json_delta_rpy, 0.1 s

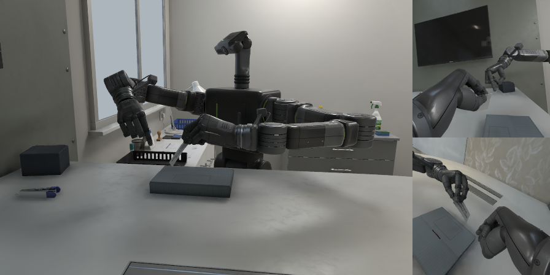R 559 81 137, -17 35 -92, 60 78 18, 0, tips 21 44 80, 18 48 125, 6 43 75, -10 40 66, -22 39 59. L 517 202 157, 11 -85 -51, -64 33 -69, 0, tips 14 -40 123, 23 -49 125, 6 -50 125, -10 -43 56, -22 -42 51. Camera 1136 799 346, -74 -64 -21, -66 75 0

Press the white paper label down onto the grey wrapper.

{"right": {"position": {"x": -6.2, "y": 8.7, "z": -12.3}}, "left": {"position": {"x": -6.9, "y": -0.8, "z": -4.9}, "rotation": {"roll": -0.1, "pitch": -0.1, "yaw": -4.5}}}
